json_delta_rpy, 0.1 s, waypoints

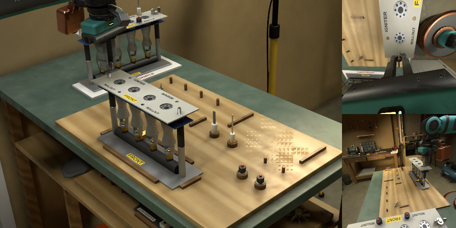R 605 89 1074, 0 0 -100, -88 -47 0, 16. Camera 218 -1101 1608, 37 79 -48, 89 -44 -5

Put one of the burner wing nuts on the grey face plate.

{"arm": {"position": {"x": -1.4, "y": 1.0, "z": -9.3}, "rotation": {"roll": -0.1, "pitch": 0.0, "yaw": -0.1}, "grip": 0.00}}
